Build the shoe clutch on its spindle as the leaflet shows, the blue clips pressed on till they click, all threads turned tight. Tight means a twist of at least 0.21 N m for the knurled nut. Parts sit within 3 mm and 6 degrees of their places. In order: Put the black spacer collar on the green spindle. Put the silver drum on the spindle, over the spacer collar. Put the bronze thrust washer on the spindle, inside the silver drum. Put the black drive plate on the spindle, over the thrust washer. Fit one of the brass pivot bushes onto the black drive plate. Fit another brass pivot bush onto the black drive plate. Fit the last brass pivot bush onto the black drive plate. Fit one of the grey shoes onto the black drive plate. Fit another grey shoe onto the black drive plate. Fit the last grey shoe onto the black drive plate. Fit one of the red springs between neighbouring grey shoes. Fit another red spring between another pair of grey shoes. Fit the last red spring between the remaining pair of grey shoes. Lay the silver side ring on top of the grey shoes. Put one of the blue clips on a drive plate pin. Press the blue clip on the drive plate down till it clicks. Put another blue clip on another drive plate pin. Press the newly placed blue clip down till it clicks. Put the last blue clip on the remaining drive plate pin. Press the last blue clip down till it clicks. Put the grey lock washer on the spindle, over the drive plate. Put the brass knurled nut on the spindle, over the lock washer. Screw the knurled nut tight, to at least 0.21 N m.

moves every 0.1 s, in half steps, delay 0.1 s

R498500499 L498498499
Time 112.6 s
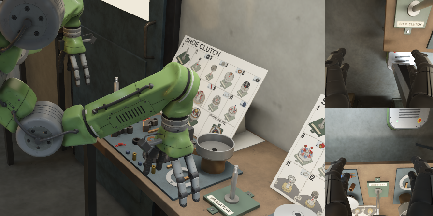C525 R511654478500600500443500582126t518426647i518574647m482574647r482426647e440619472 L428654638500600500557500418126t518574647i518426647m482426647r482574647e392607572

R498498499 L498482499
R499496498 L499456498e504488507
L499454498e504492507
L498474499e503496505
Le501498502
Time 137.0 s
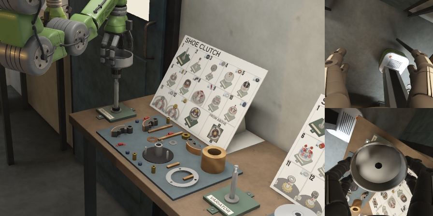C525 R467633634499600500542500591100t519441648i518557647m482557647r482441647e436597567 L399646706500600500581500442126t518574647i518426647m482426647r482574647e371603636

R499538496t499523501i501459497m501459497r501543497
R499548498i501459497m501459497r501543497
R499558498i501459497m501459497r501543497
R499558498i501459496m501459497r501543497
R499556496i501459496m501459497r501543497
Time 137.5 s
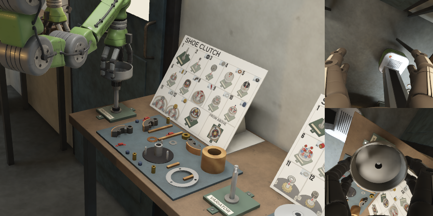C525 R467647633499600500542500591100t519441648i518557647m482557647r482441647e436609566 L399646706500600500581500442126t518574647i518426647m482426647r482574647e371603636

R499554496i501459497m501459497r501543497
R499548496i501459497m501459497r501543497
R499534496i501459497m501459497r501543497
R499518496i501459496m501459497r501543497
R499504496i501459496m501459497r501543497
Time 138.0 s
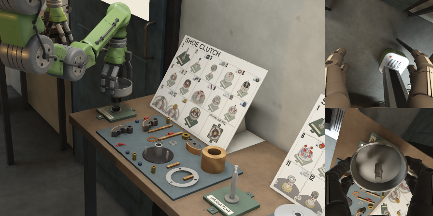C525 R467661633499600501542500591100t519441648i518557647m482557647r482441647e435616565 L399646706500600500581500442126t518574647i518426647m482426647r482574647e371603636

Ri501459497m501459497r501543497
Ri501459497m501459497r501543497
Ri501459497m502459497r501543497
R499498498t499512501i501479501m501479501r501522501
Rt500501500i500500501m500500501r500500501
Rt500499500i500501500m500501500r500499500
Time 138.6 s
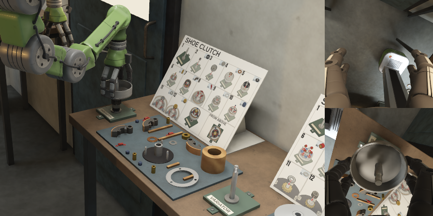C525 R467662633499600501542500591101t519441648i518557647m482558647r482441647e435616565 L399646706500600500581500442126t518574647i518426647m482426647r482574647e371603636

Rt500498500i500501500m500501500r500499500
Rt500498500i500501500m500501500r500498500
Rt500498500i500502500m500502500r500498500
Rt500494500i500507500m500506500r500494500
Rr500495500
Rt500497499m500504499
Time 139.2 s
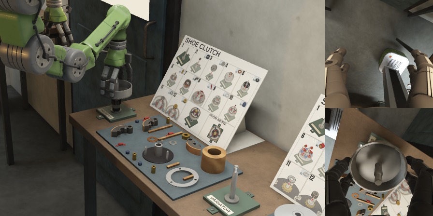C525 R467661633499600501542500591115t519434648i518564647m482564647r482435647e435616565 L399646706500600500581500442126t518574647i518426647m482426647r482574647e371603636

Ri500501499
R501492496
R501482496m500501500
R499472496
R499466498
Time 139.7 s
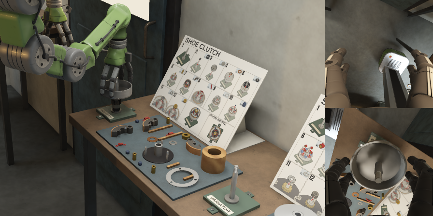C525 R467659633499600501542500591118t519433647i518566646m482567647r482433647e435615565 L399646706500600500581500442126t518574647i518426647m482426647r482574647e371603636

R499466498
R499470498
R501478496
hold
hold
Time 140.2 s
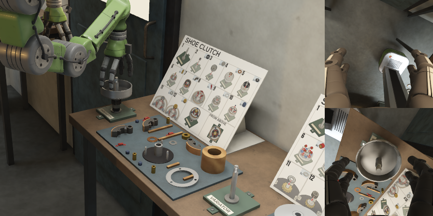C525 R467653633499600501542500591118t519433647i518567646m482567647r482433647e436612566 L399646706500600500581500442126t518574647i518426647m482426647r482574647e371603636

hold
R499498498
hold
Rt500499500i500501500m500501500r500499500
Rt500497500i500504500m500503500r500497500
Rt500495500i500506500m500505500r500495500
Rt500495500i500506500m500505500r500495500
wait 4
R513498475500506500500t500504500i500496500m500497500r500503500
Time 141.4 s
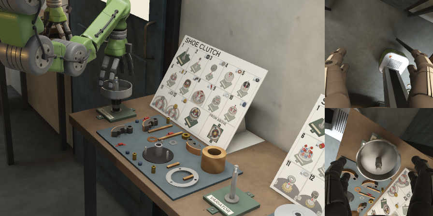C525 R467652633499600501542500591126t519426647i518574646m482574647r482426646e436611566 L399646706500600500581500442126t518574647i518426647m482426647r482574647e371603636

R531496450498512499500t500509500i500491500m500491500r500509500
R550498425499518498500t500512500i500488500m500488500r500512500
R561500407499522498500t500510500i500488500m500489500r500511500
R565508400497526497500t500507500i500488500m500489500r500511500
R565518402497526495500t500505500i500488500m500489500r500511500
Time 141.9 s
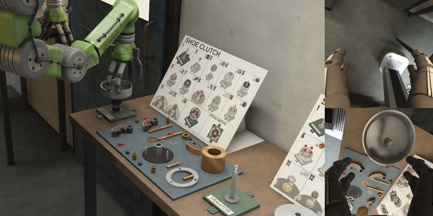C525 R478652617500600500554500584104t519440647i518560647m482560647r482440647e437614555 L399646706500600500581500442126t518574647i518426647m482426647r482574647e371603636

R563538408497526495500t500505500i500488500m500489500r500511500e503514453 Le501502502
R558556412495526496500t500506500i500488497m500489499r500511499
R554568418495526496500t500507500i500488492m500489494r500512494
R551572423497524497500t500508500i500487487m500488489r500512489
R547570430497522497500t500509498i500488488m500487486r500513486
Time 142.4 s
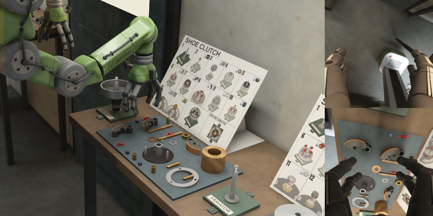C525 R493663596502600497571500570077t519449647i518542643m482543645r482457645e438619546 L399646706500600500581500442126t518574647i518426647m482426647r482574647e372603636

R543562437497520497500t500509494i500491492m500489490r500511490
R531546450499516498500t500509491i500497497m500497495r500503495
R520530466499510496500t500510488i500498499m500498498r500502498
R509514484t500511489m500498499r500502499
R502504494501502498500t500508499i500493498m500492498r500508498
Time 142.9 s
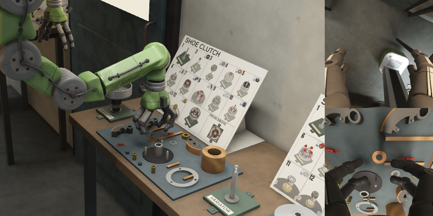C525 R503678582503600495581500558049t519464637i518529631m482530631r482470631e438625540 L399646706500600500581500442126t518574647i518426647m482426647r482574647e372603636

Rt500495505i500499500m500499500r500501500
Rt500497500i500501500
R501500498t500501495e505512504
R501512498t500505494
R501526498
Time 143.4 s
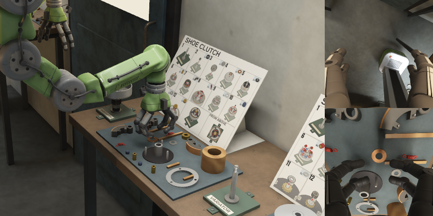C525 R503679581504600495582500557044t519468633i518527631m482528631r482473631e438626540 L399646706500600500581500442126t518574647i518426647m482426647r482574647e372604636

R500528500498500499500t500502499i500492497m500492497r500507497
R501526498i500500499m500501500r500499500
R500518500i500502500m500502500r500498500
R499514498t500503500i500499501m500499501r500501501
R499510498t500508500i500496501m500496500r500504500
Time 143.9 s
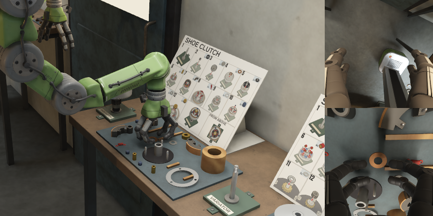C525 R504685582504600494582500557039t519472630i518527630m482527630r482473630e439629540 L399646706500600500581500442126t518574647i518426647m482426647r482574647e372604636

R499506498t500505501r500504501
Rt500504500i500496500m500496500r500504500
Ri500496500m500496500r500505500
Rt500502500i500496501m500496501r500505500
Rt500498500i500499500m500499500r500501500
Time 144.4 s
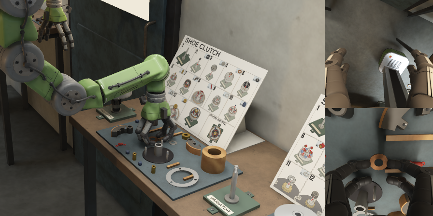C525 R504687581504600494582500557028t519478631i518522630m482521630r482479630e438629540 L399646706500600500581500442126t518574647i518426647m482426647r482574647e372604636

Rt500500499i500496499m500498499r500502499
Rt500501498i500495498m500497498r500503498
Rt500504499i500494498m500495498r500505498
hold
Rt500505499i500493498
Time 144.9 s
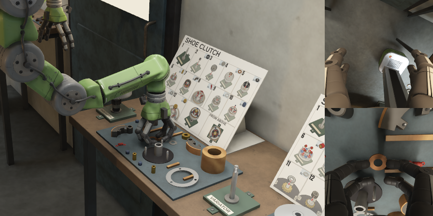C525 R504687582504600494582500557028t519477630i518521630m482516629r482484629e438629540 L399646706500600500581500442126t518574647i518426647m482426647r482574647e372604636

hold
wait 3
R499494498
R498482499
R493464510
R481452522
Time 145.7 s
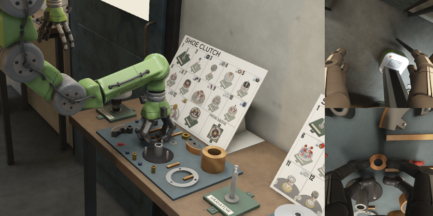C525 R504685582504600494582500557027t519478631i518521631m482515628r482486628e438629540 L399646706500600500581500442126t518574647i518426647m482426647r482574647e372604636

R466442547
R452434568
R445430578
R443430577
R443432577
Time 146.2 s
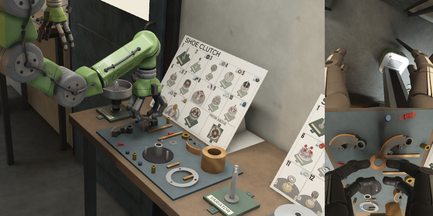C525 R493668597505600494582500557027t519478631i518521631m482515628r482486628e438623548 L399646706500600500581500442126t518574647i518426647m482426647r482574647e372604636

R443432577
R443436577
R442442579
R442460579
R446478574
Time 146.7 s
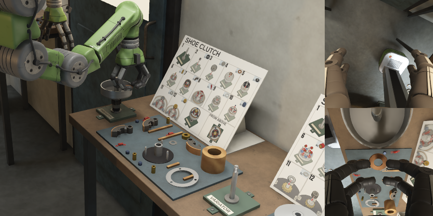C525 R479653616505600493582500557027t519478631i518521631m482515628r482486628e437615558 L399646706500600500581500442126t518574647i518426647m482426647r482574647e372604636

R457492557
R471496536502498501500
R486500515
Re498472499
hold
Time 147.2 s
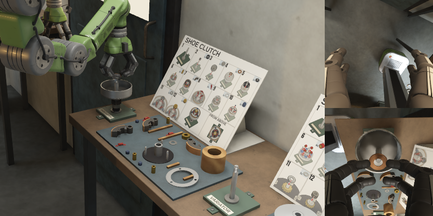C525 R469651630505600493582500558027t519478631i518521631m482515628r482486628e435612567 L399646706500600500581500442126t518574647i518426647m482426647r482574647e372604636

hold
hold
Re499470498
R501498498
Re501470498
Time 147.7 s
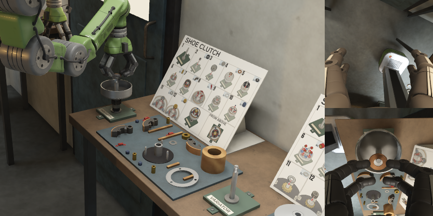C525 R470651630504600494581500558027t519478631i518521631m482515628r482486628e436612567 L399646706500600500581500442126t518574647i518426647m482426647r482574647e372604636

Re499470498
Re499470498
Re499470498
Re499470498
R501498498
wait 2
R499500496501502502500
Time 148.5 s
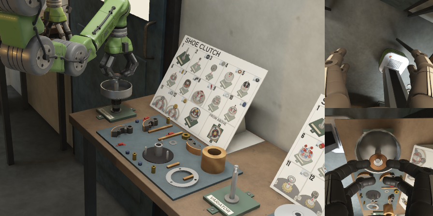C525 R470651630504600494581500558027t519478631i518521631m482515628r482486628e436612567 L399646706500600500581500442126t518574647i518426647m482426647r482574647e372604636

R499506496
R499516496e500506500
R499526498e501508498
R499534498
R499536498
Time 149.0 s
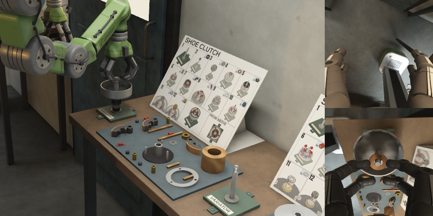C525 R470655630503600494582501557027t519478631i518521631m482515628r482486628e436613566 L399646706500600500581500442126t518574647i518426647m482426647r482574647e372604636

R501532496
R499522496
hold
R499500498
hold
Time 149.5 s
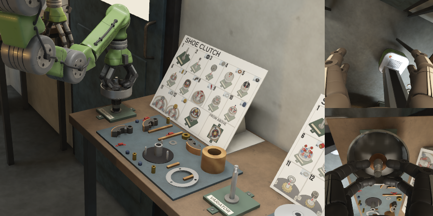C525 R470661630503600494582501557027t519478631i518521631m482515628r482486628e435617566 L399646706500600500581500442126t518574647i518426647m482426647r482574647e372604636

hold
R501500498t500502499i500497499
R501502496t500501500i500499500
R501502496t500499500i500501500m500501500r500499500
R499498496t500498500i500502500m500502500r500498500
R499486498t500496500i500504500m500506501r500494501
R498472499t500492500i500509500m500512502r500487502
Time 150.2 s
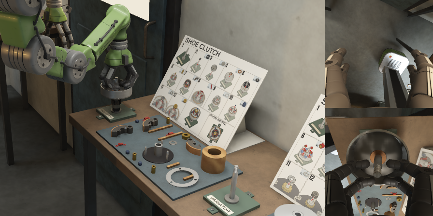C525 R470661630503600494582501557030t519476631i518522631m482516628r482484628e435617565 L399646706500600500581500442126t518574647i518426647m482426647r482574647e372604636

R498466499t500495500i500507500m500511502
R499470498t500498499m500508501r500492501
R499476496
R499480496
R499488496r500499500
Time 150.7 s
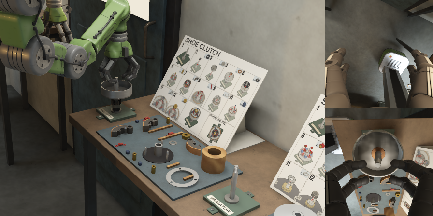C525 R470654630503600494582500557043t519471630i518529631m482528630r482472630e436613566 L399646706500600500581500442126t518574647i518426647m482426647r482574647e372604636

R501494498m500501500
hold
hold
Rt500500501m500501501r500499501
Rt500495506i500505505m500505506r500494506
Rt500481514i500519514m500519514r500481514
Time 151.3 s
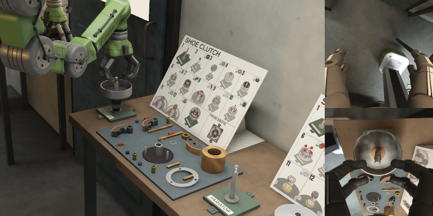C525 R470653630503600494582501557045t519470632i518531632m482531632r482469632e436613567 L399646706500600500581500442126t518574647i518426647m482426647r482574647e372604636

Rt500470515i500534515m500534515r500466515
Rt499467509i500536509m500537509r500464509
Rt499475502i500525502m500525502r500475502
Rt500486499
Rt500494499
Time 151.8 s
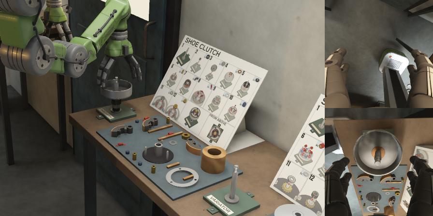C525 R470653630503600494582501557126t518428647i518574647m482574647r482426646e436613567 L399646706500600500581500442126t518574647i518426647m482426647r482574647e372604636

hold
R500498492500498500500t500505500i500497500m500497500r500503500
R511498474499490502500t500513500i500491500m500491500r500509500
R526498451501480502500t500512500i500488500m500488500r500512500
R542500423502468501500t500509500i500489500m500489500r500512500
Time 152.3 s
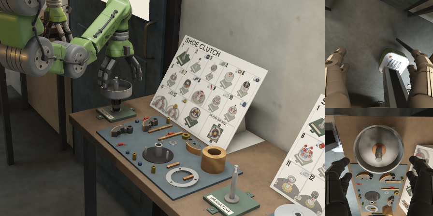C525 R472653625503600495578501563112t518438647i518565647m482565647r482435647e436613563 L399646706500600500581500442126t518574647i518426647m482426647r482574647e372604636

R554502403502458501500t500506500i500489500m500489500r500512500
R559510394501454502500i500489500m500489500r500512500
R559520394501454502500t500504500i500489500m500489500r500512500
R559528394499454502500t500505500i500489500m500489500r500512500
R560530396499454502500t500507500i500489500m500489500r500512500
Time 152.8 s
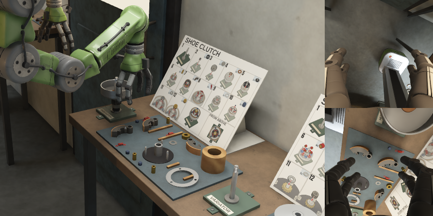C525 R487657599503600498547500589087t518446647i518549647m482548647r482453647e436617546 L399646706500600500581500442126t518574647i518426647m482426647r482574647e372604636

R560528398499454502500t500508500i500489500m500488500r500512500
R558530398499454502500t500509500i500488500m500488500r500512500
R556530395499452502500t500509500i500488500m500488500r500512500
R556530397499454502500t500509500i500488500m500488500r500506500
R554526405499458502500t500510500i500495500m500495500r500505500
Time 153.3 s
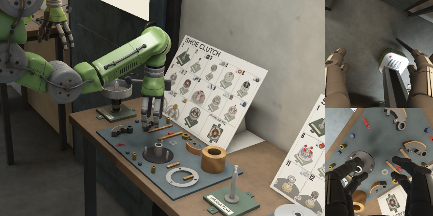C525 R502664575501600499510500600059t518458647i518533647m482532647r482469647e437619538 L399646706500600500581500442126t518574647i518426647m482426647r482574647e372604636

R545526419499464502500t500512500i500495500m500495500r500504500
R529528448500476500500t500505500m500498500r500502500
R513530477500488500500t500503499i500491498m500491498r500508498
R502520492t500503500i500499500m500499500r500501500
R499508498t500503500i500498500m500498500r500502500
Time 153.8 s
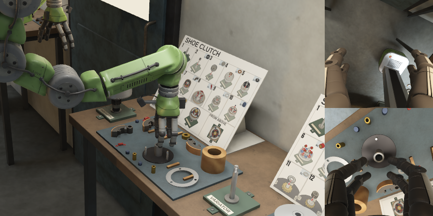C525 R510672561499600500487500599038t518469646i518524646m482523646r482476646e440620533 L399646706500600500581500442126t518574647i518426647m482426647r482574647e372604636

Rt500506499i500495499m500495499r500506499
Rt500501500i500501500m500502500r500499500e494472498
Rt500501500i500503500
hold
hold
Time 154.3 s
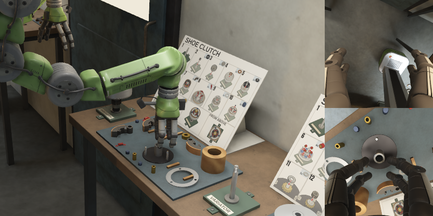C525 R510672561499600500487500599035t518474646i518524646m482525646r482476646e439618533 L399646706500600500581500442126t518574647i518426647m482426647r482574647e372604636

R500500500501498498500
R499502502501496498500r500499500
R499512502
R500518500t500502500i500498500m500498500r500502500e498494499 Le502502501
R498522499t500508500i500492500m500492500r500508500e498496499
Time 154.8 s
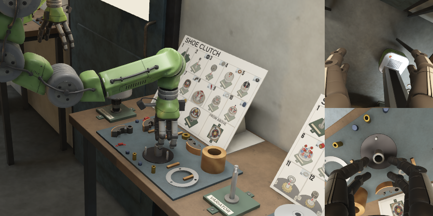C525 R510674562500600500485500599036t518474646i518525646m482525646r482474646e439619533 L399646706500600500581500442126t518574647i518426647m482426647r482574647e372604636

R499520498501500498500t500511500i500489500m500489500r500511500e498502499
R499514498t500511500i500488500m500488500r500511500
Rt500501499i500498499m500498499r500502499
Rt500506496i500489495m500492496r500508496
Rt500513493i500480490m500485492r500515492
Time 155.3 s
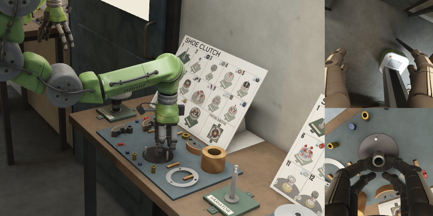C525 R510677562501600500485500599022t518481647i518519647m482514646r482485646e438619533 L399646706500600500581500442126t518574647i518426647m482426647r482574647e372604637

R498500499t500515493i500478489m500483491r500517491
Rt500517494i500477490m500487494r500514494
Rr500511496
hold
Ri500477490
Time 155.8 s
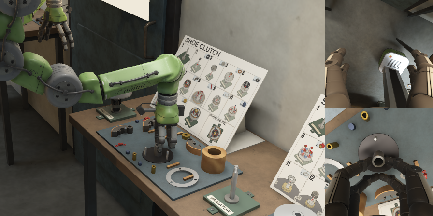C525 R510677562501600500485500599019t518482646i518517646m482506642r482495642e438619533 L399646706500600500581500442126t518574647i518426647m482426647r482574647e372604636

hold
hold
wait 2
R499490498
R498480501
R492462514
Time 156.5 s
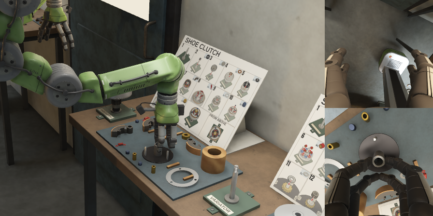C525 R510676562501600500485500599019t518483646i518517646m482506642r482495642e438619533 L399646706500600500581500442126t518574647i518426647m482426647r482574647e372604637

R480448534500502500500
R466434561500506500500
R453430585500506500500
R448428598500506500500
R445430599499508502500
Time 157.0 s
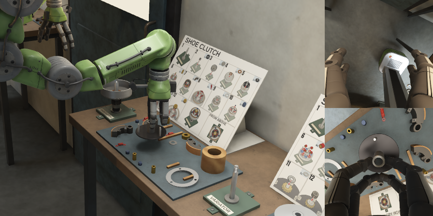C525 R502662576501600500488501599019t518483646i518517646m482506642r482495642e437615536 L399646706500600500581500442126t518574647i518426647m482426647r482574647e372604636

R448430598501508502500
R448430598501508502500
R448430596502508501500
R446430597502506501500
R443442600502506501500
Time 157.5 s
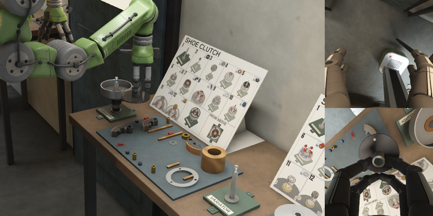C525 R489644602501600500496500600019t518483646i518517646m482506642r482495642e438607547 L399646706500600500581500442126t518574647i518426647m482426647r482574647e372604636

R442460602502508501500
R445488601502508501500
R449510594502506501500
R461518572502504501500
R474514547502502501500
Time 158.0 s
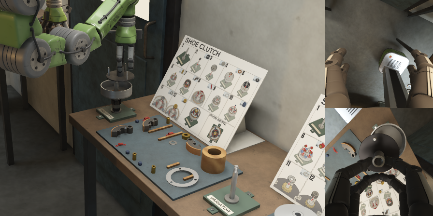C525 R474640630501600499502501600019t518483646i518517646m482506642r482495642e438602566 L399646706500600500581500442126t518574647i518426647m482426647r482574647e372604636

R486506519502502501500
hold
hold
hold
hold
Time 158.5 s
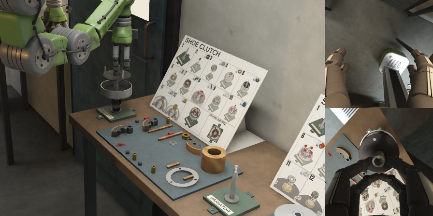C525 R472641633501600500503500600019t518483646i518517646m482506642r482495642e438603568 L399646706500600500581500442126t518574647i518426647m482426647r482574647e372604636

hold
R499500498499502502500
R497504497498504501500
R499510496498502501500
R499516496e499502502
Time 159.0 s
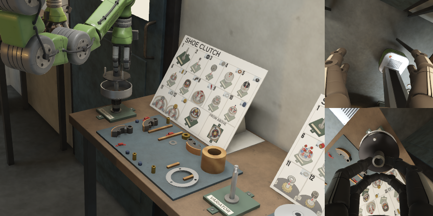C525 R472642633501600499505501600019t518483646i518517646m482506642r482495642e438603568 L399646706500600500581500442126t518574647i518426647m482426647r482574647e372604636

R499522496e499506498
R499530496e499512496
R499540496
R499544498
R499538498
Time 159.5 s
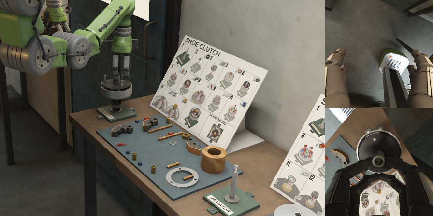C525 R472651633500600498504502600019t518483646i518517646m482506642r482495642e438606567 L399646706500600500581500442126t518574647i518426647m482426647r482574647e372604636

R499526498
hold
hold
hold
hold
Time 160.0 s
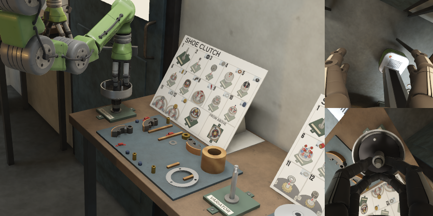C525 R472656633500600498504502600019t518483646i518517646m482506642r482495642e437610567 L399646706500600500581500442126t518574647i518426647m482426647r482574647e372604636

R501502498t500513495i500482493m500492496r500508496
R501504496t500504499i500494498m500497499r500503499
Rt500499500i500501500m500501500r500499500
R499496496t500499500i500501500m500501500r500499500
R499486498t500498500i500501500m500502500r500498500
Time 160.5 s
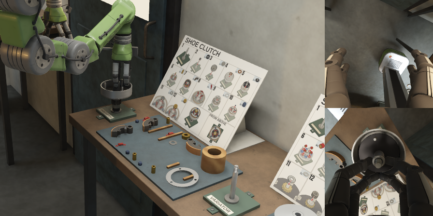C525 R472657633500600498504502600022t518481647i518519646m482507642r482493642e437610567 L399646706500600500581500442126t518574647i518426647m482426647r482574647e372604636

R501474496500502500500t500501500i500499500m500499500r500501500
R515468490500508500500r500501500
R532472482500518500500m500501500r500499500
R563492468500534500500i500499500m500506502r500493502
R590516455500548500500m500508503r500491503
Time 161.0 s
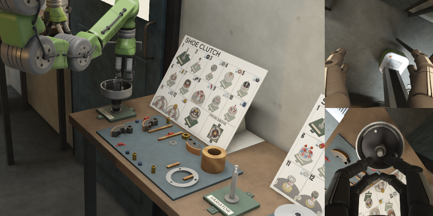C525 R479651630500600498518502598021t518482647i518519646m482510643r482491643e441608566 L399646706500600500581500442126t518574647i518426647m482426647r482574647e372604636

R599542449502556501500m500508503r500492503
R596556452502556499500r500495502
R592564455501556498500m500503501r500497501
R587564456501556498500m500502501r500498501
R580560458502552499500
